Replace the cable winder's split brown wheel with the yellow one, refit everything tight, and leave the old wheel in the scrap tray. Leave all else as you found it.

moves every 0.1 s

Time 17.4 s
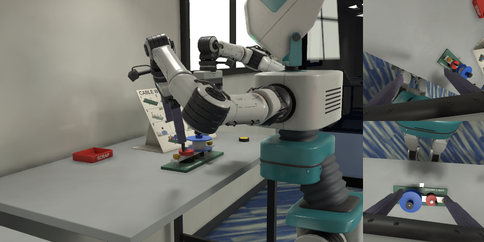C509 R524559614500600500441500419128e576505667 L495558545516592536474469591128e511533462

Re500500500 L489508519498487491500e477515518
L490508520496488491500e476510521
Re501499500 L489506523494487492500e474504526
Re501500500 L490506523492489494500e476498526
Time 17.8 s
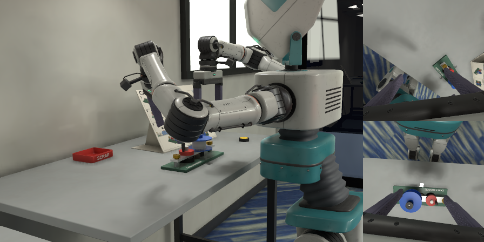C509 R524559614500600500441500419128e576504667 L491561554522591536453478585128e501538471

Re500501500 L492504520491489497500e479494525
L492503518490489499500e483490525
L491502516490489500500e485487523
L490500514490489502500e487484523
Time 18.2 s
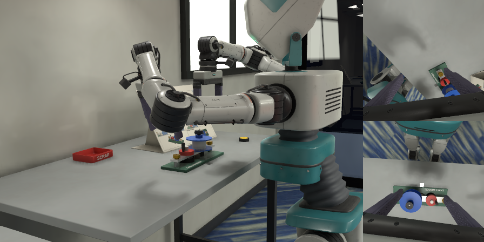C509 R524559614500600500441500419128e576504667 L486563563521595524436494577128e492533483

L490499512490489503500e490480521
L490498509490489504500e492480520
L489496507491489505500e494481518
L489496505492490506500e496482516
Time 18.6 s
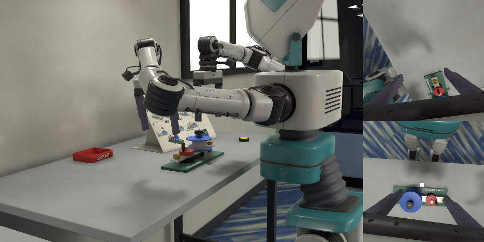C509 R524559614500600500441500419128e576504667 L481562567512599512424501565128e488525492

L490495503492491506500e498482513
L491495501493492505500e500483510
L492495501495493505500e501485507
L494496500497495504500e501489506
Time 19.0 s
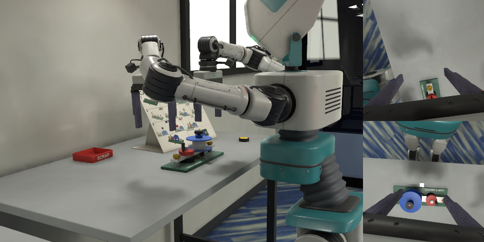C509 R524559614500600500441500419128e576504667 L477560568503600502416501555128e488517497

L496497500498496503500
L497499500
hold
L500500500499500500500
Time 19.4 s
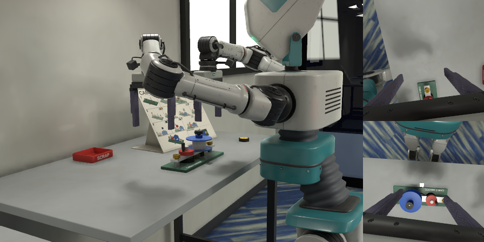C509 R524559614500600500441500419128e576504667 L476559568500600501414500552128e488516498

hold
hold
R503501509500504500460 L504499507500500500460
R506502519500509500460 L510499515500500500460
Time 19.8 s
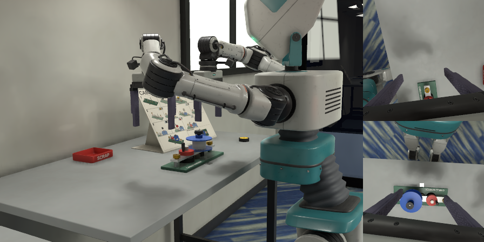C509 R525559615500600500439500421128e577505668 L477559569500600500414500551128e488515499

R509503529500513500460 L516498527500500500460
R511503536500516500500 L521498536
R512503540500518500500 L524499541e497487534
R512503540500519499460 L526501543
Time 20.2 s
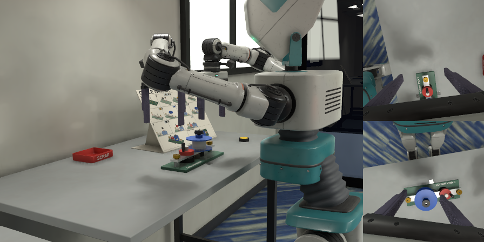C509 R529560628500600500425499434103e586506678 L484558581500600499414500551128e486511512

R512503539500518499460 L526504543
R511503540501518500477 L525508543501500500460
R512503540501518500500e527502516 L524513542501501500460
R512503539500518500500e527502514 L523520538501501500460
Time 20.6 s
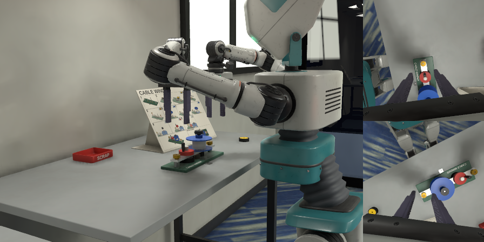C509 R535562648500600500408500461050e598508686 L497562603500600499414500552055e486508530

R512503539500518500500 L518528530501500500478
R512503540500519499500 L513533522
R511503540501519499500 L507529512
R511504539501518500500 L503520504
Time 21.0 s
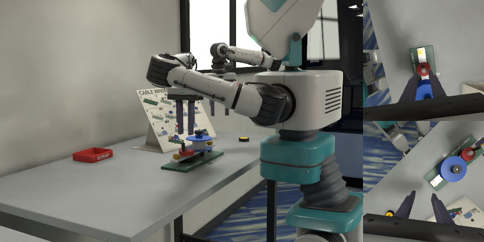C509 R540563665500600500401500489050e609511691 L503574613500600500414500552033e486513540

R512503538500518500500 L501510501
R512503538500517500500
R509502531501514500500
R506502521501510500500e510498501
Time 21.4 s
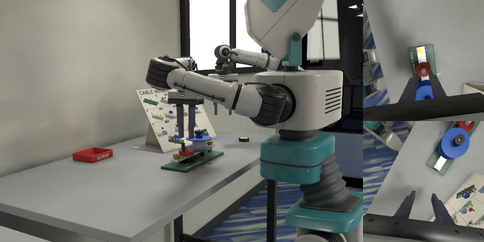C509 R545565680500600499401500512050e617514694 L503577613500600500414500552033e486514540

R503501511e505498500
R501500503500501500500 Le501496499
R500500500
hold
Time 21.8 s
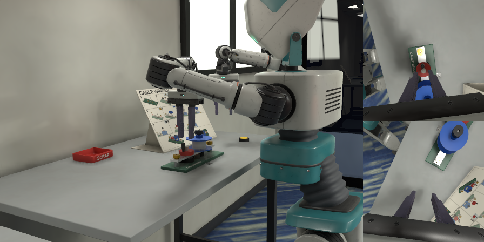C509 R546565684500600499402500519050e618513694 L503577613500600500414500552033e486513540

L500503500
L500512500
L499521500
L499524500
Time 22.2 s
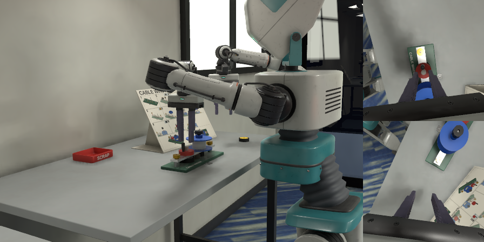C509 R546565684500600500402500519050e618513694 L503582613500600500414500552033e485515540

L500521500
L500512500
hold
hold
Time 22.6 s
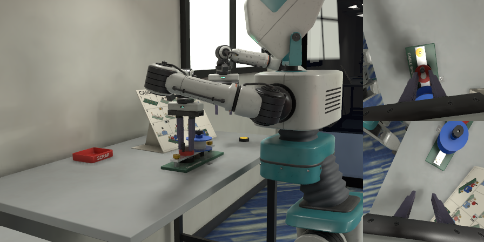C509 R546565684500600500402500519050e618513694 L503588613500600500414500552033e485518540

L500499501500500500468
hold
L500500500
hold
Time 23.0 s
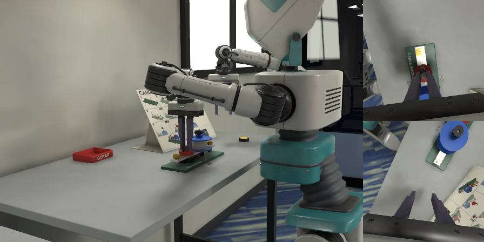C509 R546565684500600500402500519050e618513694 L503588613500600500414500552016e485518540

hold
hold
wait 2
R500500500500522500500 L500493500
R500500500500543500500 L500485500
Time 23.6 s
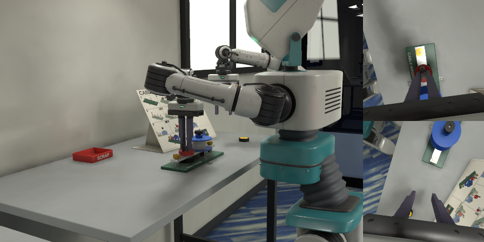C509 R545565684500600500409500540050e618513694 L503587613500600500414500552016e485518540

R500499500500550500500 L500475500
R501499500500551500500e501493498 L499474499
R500501500500551500500 L492477496
R500500500500551500500 L483480491
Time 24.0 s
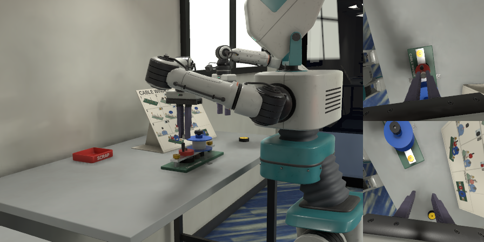C509 R546565684500600500463500593050e619511694 L501576612500600500414500552016e486514539

R500499500500551500500 L469487484
R500500500500550500500e501492497 L458496478
R499501500500550500500 L453505475
R499500500500551500500 L453512475
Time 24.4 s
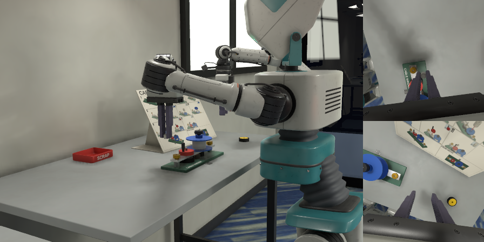C509 R545565684500600500529500596050e620508693 L485574604501600500414500552016e484516529

R500500500500551500500 L454517476e497509478
R500499500500551500500 L456522477
R501500500500550500500 L459527479
R500500500500550500500e501491496 L463533481
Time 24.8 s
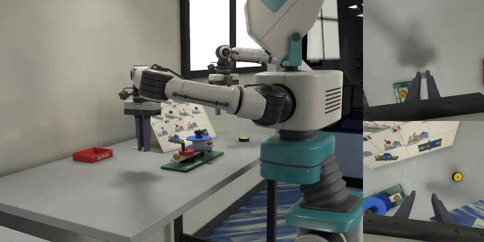C509 R546565684500600500592500539050e620506692 L463586593501600500414501552016e482521521

R500500500500551500500 L472538486
R499499499500547500500 L481539490
R496499493500529499500 L490531495
R491498485500510500500 L497521499500500501516
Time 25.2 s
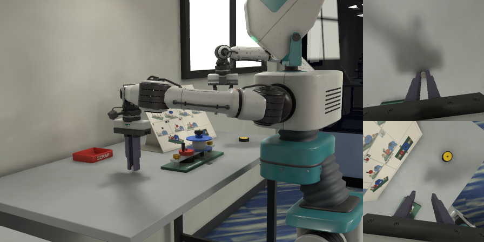C509 R544565682500600500599500485050e619503690 L456601589500600500415500552016e481529518

R485496474 L500510500
R479495465500500500500 L501503500
R475495459
R474495457e468487482
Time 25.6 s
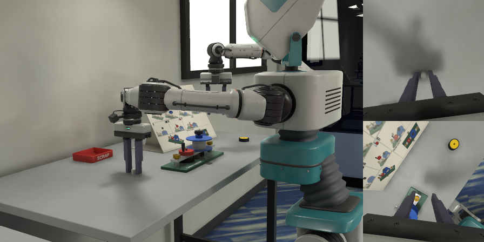C509 R535563666500600500599500485050e609499686 L456602589500600500414500552032e481530518

R474496456e468487480
R474498456
R474503457
R474507458 L500499500
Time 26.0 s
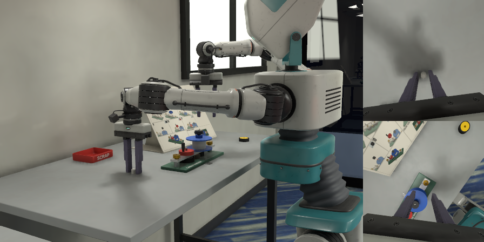C509 R523563647500600500599500485050e594495676 L456602589500600500414500552032e481529518

R477514462 L500494500
R481519468 L500488500
R488520480 L500486500
R495517492 L500488500
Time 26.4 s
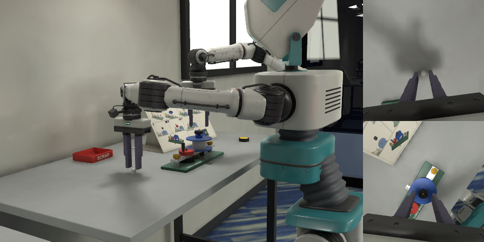C509 R516571635500600500599500485050e583497669 L456598589500600500414500552032e481528518

R499511498 L500493501
hold
hold
hold
R500505500
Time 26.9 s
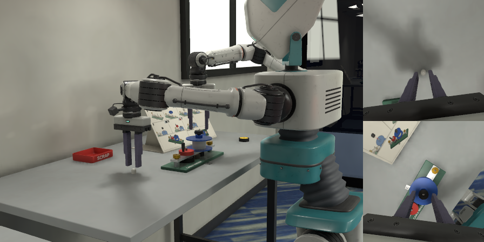C509 R516572635500600500599500485050e582498669 L456596589500600500414500552032e481527518

R500510500
R500512500
R500510500
R500505500
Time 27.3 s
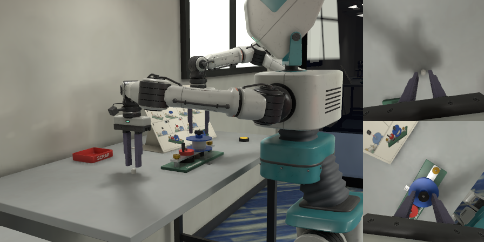C509 R516577635500600500599500485050e581500670 L456596589500600500414500552032e481527518

hold
R500500500500500500460
R500500500500500500460
R500500500500500500460
hold
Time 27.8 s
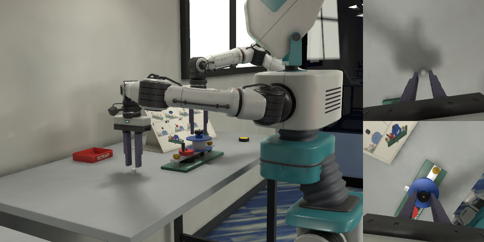C509 R516577635500600500599500485031e581500670 L456596589500600500414500552032e481527518

R500500500500500500460
hold
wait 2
R499500500500478500500
R499500500500456500500
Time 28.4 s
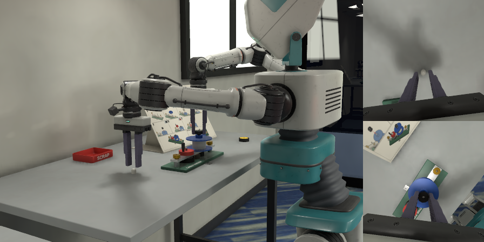C509 R516577635500600500600500497030e581501671 L456596589500600500414500552032e481527518

R499500500500448500500
R499500500500447500500
R499500500500448500500e499508504
R499500500500448500500
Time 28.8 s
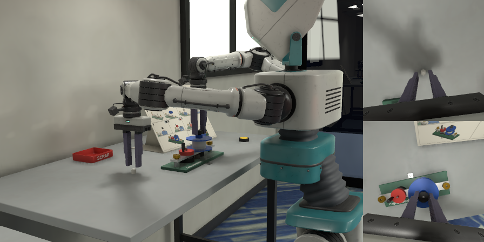C509 R516577635500600500572500569030e580505673 L456596589500600500414500552032e481527518

R499500500500448500500
R499500500500448500500
R499500500500448500500
R499500500500449500500
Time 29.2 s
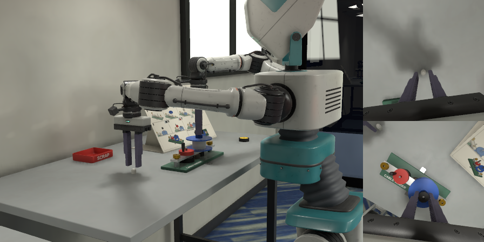C509 R516577635500600500511500599030e580510675 L456596589500600500414500552032e481527518

R499500500500449500500
R499500500500448500500
R499500500500448500500e499505501
R499500500500448500500
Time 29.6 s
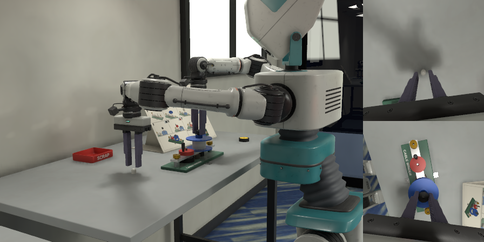C509 R516577635500600500437500578030e579513676 L456596589500600500414500552032e481527518

R499500500500448500500
R499500500500448500500
R499500500500449500500
R499500500500449500500
